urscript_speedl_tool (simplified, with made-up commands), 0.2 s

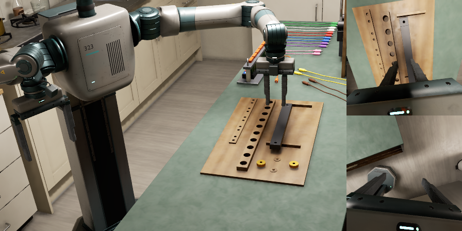R -429 692 1203, 0 100 0, -79 0 -62, 128. L 282 844 1630, -1 100 -1, 94 1 -33, 46. Base. Camera 960, -5 47 88, 99 11 0

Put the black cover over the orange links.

right: speedl(in_tool([0.000, 0.002, 0.001, 0.00, 0.00, 0.00]), a=5)
right: rq_move(0)
left: speedl(in_tool([-0.114, 0.047, 0.103, 0.00, 0.01, -0.02]), a=5)
left: rq_move(164)
set_base([0.000, 0.000, 0.00])
